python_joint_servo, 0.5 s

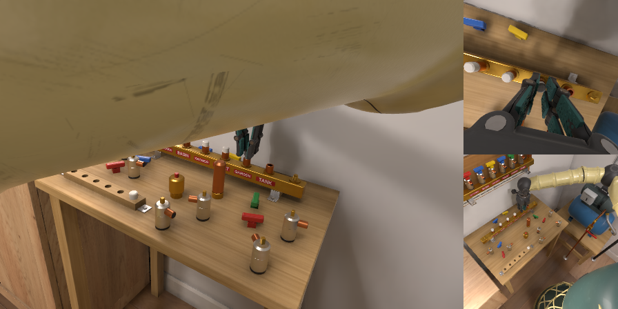R joints 101 23 74 93 93 73 -127, 798 33 864, 13 3 -99, 28 -96 0, 15. Torso joints 560. Camera 283 -379 1131, 68 61 -40, 70 -71 9
arm.servo_j([1.761, 0.405, 1.285, 1.624, 1.630, 1.279, -2.222])
arm.gripper.move(0.015)
torso.move(0.560)

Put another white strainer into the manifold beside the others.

arm.servo_j([1.755, 0.405, 1.280, 1.625, 1.623, 1.271, -2.220])
arm.gripper.move(0.009)
